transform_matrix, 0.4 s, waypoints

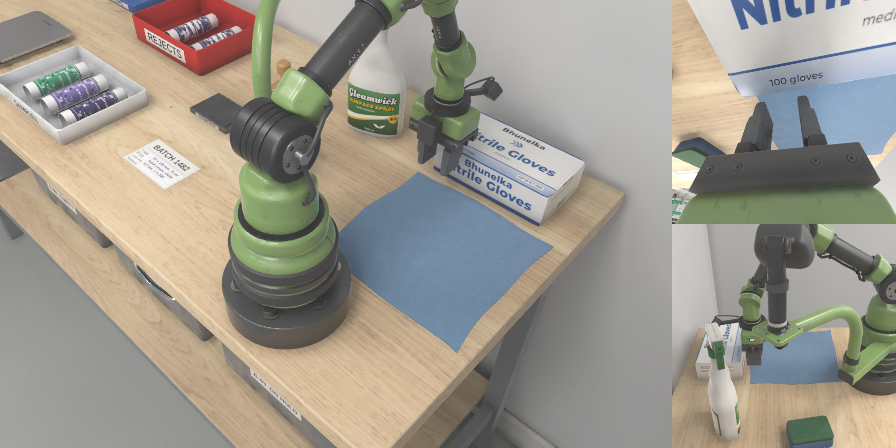R 240 232 962, 0 -1 -100, 71 -71 0, 34. Camera 52 -552 1590, 2 71 -70, 100 -3 0
matrix: 0.706 0.708 -0.002 0.240 0.708 -0.706 -0.005 0.232 -0.005 0.002 -1.000 0.962; gripper: 0.034

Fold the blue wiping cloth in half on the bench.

matrix: 0.705 0.709 -0.003 0.227 0.709 -0.705 -0.005 0.247 -0.005 0.001 -1.000 0.912
